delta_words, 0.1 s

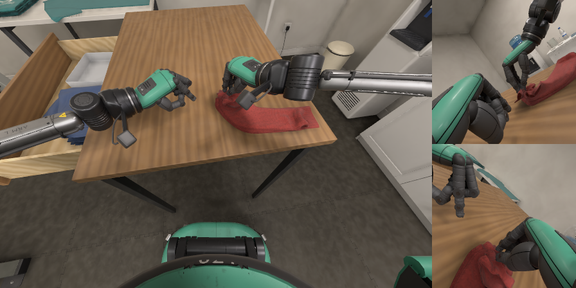R 38 302 366, -23 91 34, -52 -41 75, 0, tips 15 41 125, 22 54 127, 3 49 126, -13 47 122, -27 49 109. L -68 295 324, 58 70 41, -57 71 -41, 0, tips 21 -44 81, 17 -48 125, 6 -44 74, -10 -40 66, -22 -39 60. Base. Head 0 46. Camera 1186, 0 86 51, 100 0 0

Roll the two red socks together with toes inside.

R right 2 down 1 near 4 tipaway 3 tipleft 2t506544473i497473487m503487493r500500500l500501500 L right 0t500500500i500500500m500501500r500500500l500500500 B500500500 E500499
